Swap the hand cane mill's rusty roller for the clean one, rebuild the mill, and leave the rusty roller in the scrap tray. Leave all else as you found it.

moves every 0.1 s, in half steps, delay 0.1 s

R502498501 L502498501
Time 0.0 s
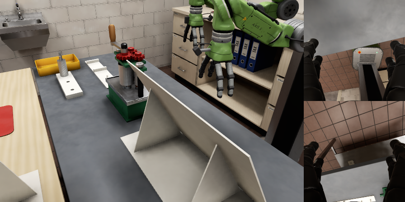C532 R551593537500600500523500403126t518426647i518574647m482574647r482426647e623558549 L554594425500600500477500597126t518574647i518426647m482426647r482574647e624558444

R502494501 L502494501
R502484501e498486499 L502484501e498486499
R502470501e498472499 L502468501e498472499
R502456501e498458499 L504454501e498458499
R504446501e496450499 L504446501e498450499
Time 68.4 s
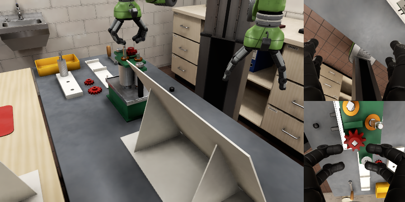C532 R478570460500600500409500459034t518475630i518526630m482526630r482474631e514534523 L572575396500600500407500537126t518574647i518426647m482426647r482574647e597539464

R501518503t500506498i500491497m500491496r500509496
Rt500499500i500499500m500498500r500502500
Rt500498501i500502501m500503501r500498501
hold
R501500503t500502501i500498501m500499501r500501501
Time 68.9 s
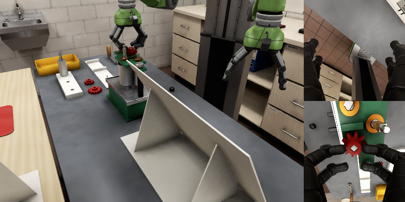C532 R478575460499600500409500459027t518478630i518521629m482520629r482480629e514537523 L572575396500600500407500537126t518574647i518426647m482426647r482574647e597539464

Rt500506500i500496501m500496501r500504501
Rt500506500
Rt500505500i500496500m500495500r500505500
Rt500498500i500499500m500495500r500505500
Ri500501500m500495500r500505500
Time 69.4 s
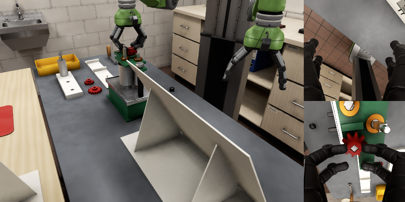C532 R478575460499600500409500459022t518482631i518519631m482519631r482482631e514537523 L572575396500600500407500537126t518574647i518426647m482426647r482574647e597539464

Rm500495500r500505500
Rm500495500r500505500
Ri500499500m500495500r500505500
Ri500499500m500495500r500505500
Rm500495500r500505500
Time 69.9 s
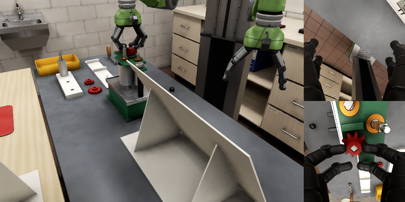C532 R478575460499600500409500459025t518479631i518520631m482511631r482490631e514537523 L572575396500600500407500537126t518574647i518426647m482426647r482574647e597539464

Rm500495500r500505500
Rt500503499i500499499m500499499r500501499
Rt500508498i500491497m500494496r500507496
Rt500512495i500485492m500487491r500513491
Rt500513494i500481490m500484489r500516489
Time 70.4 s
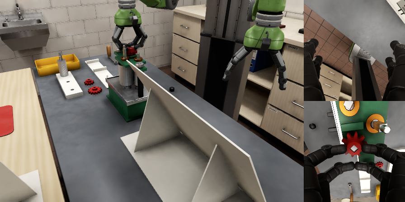C532 R478575460499600500409500459021t518482630i518519630m482507630r482493630e514537523 L572575396500600500407500537126t518574647i518426647m482426647r482574647e597539464

hold
Rt500512494i500481490m500484490r500516490
hold
R501494503
R501474503
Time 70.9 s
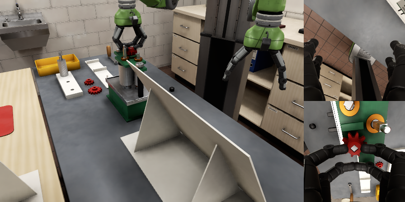C532 R478575460499600500409500459018t518484630i518518630m482505629r482495630e514537523 L572575396500600500407500537126t518574647i518426647m482426647r482574647e597539464

R498452503498498499500
R486448513498488499500e494450503 Le499502497
R470460524500476500500
R446480543500464500500
R424502558500454500500
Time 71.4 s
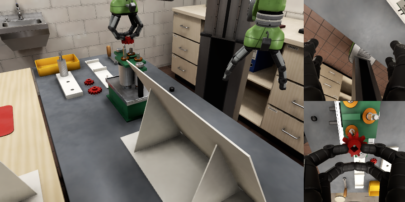C532 R473565463500600500415500448018t518484630i518518630m482505629r482495630e513529524 L572576396500600500407500537126t518574647i518426647m482426647r482574647e597539464

R416524563500452500500
R420542561500452500500
R425556556500452500500
R428564554501452503500e477520517
R434568552501452503500e478520515
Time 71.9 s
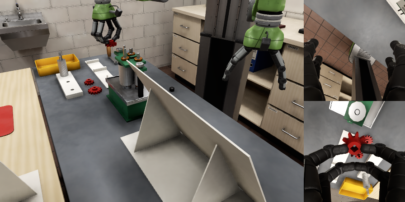C532 R452575478501600500445500416018t518484630i518518630m482505629r482495630e507530530 L572575396500600500407500537126t518574647i518426647m482426647r482574647e597539464

R434568552499452502500
R432568551499452502500
R432568551499452502500
R432568551499452502500
R432568551499454502500
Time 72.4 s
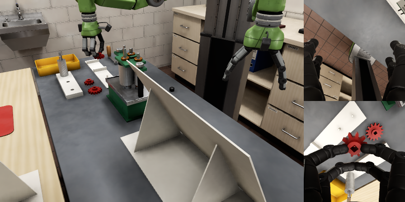C532 R434594492501600500487500401018t518484630i518518630m482505629r482495630e499535533 L572575396500600500407500537126t518574647i518426647m482426647r482574647e597539464

R432568551499454502500
R432568551501452503500
R432566551501452503500
R435566550498454503500
R447564541498458503500
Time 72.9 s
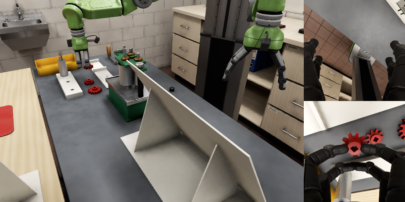C532 R415612505501600500530500404018t518484630i518518630m482505629r482495630e486537534 L572575396500600500407500537126t518574647i518426647m482426647r482574647e597539464

R461558529501464503500
R480544516501478503500
R494530506
R503514499
hold
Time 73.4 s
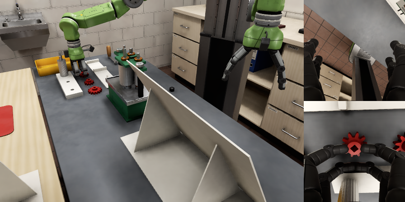C532 R408625510501600500549500413018t518484630i518518630m482505629r482495630e477537535 L572575396500600500407500537126t518574647i518426647m482426647r482574647e597539464

R503498499499500502500
hold
R502500501t500509495i500486493m500488493r500512492
Rt500503498i500495498m500495498r500505498
Rt500499500i500500501m500501500r500500501
Rt500499500i500501500r500499500
Rt500498500i500502500m500502499r500498499
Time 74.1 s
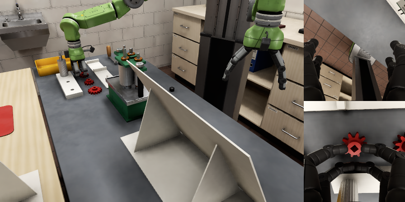C532 R408625510500600500549500413019t518483630i518518631m482506630r482494631e477537535 L572575397500600500407500537126t518574647i518426647m482426647r482574647e597539464

Rt500498500i500502499m500502499r500498499
Rt500495500i500505500m500507500r500493500
Rt500491501i500510500m500515501r500484501
Rt500494500i500507500m500514501
Rt500498500r500489500
